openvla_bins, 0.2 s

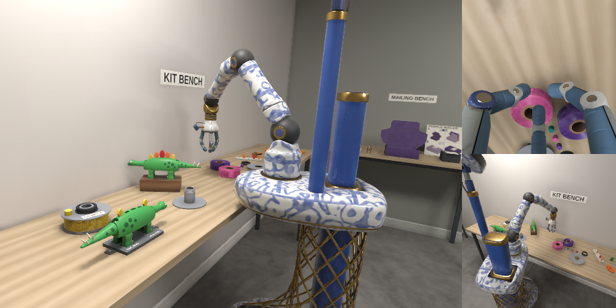R -111 -25 1486, -5 98 19, -22 -20 96, 26, tips 0 -21 147, 18 11 147, -18 10 147. Base. Camera 434, 6 -98 -20

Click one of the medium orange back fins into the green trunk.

138 133 171 128 140 131 46 128 128 128 128 128 128 128 128 128 128 128 128
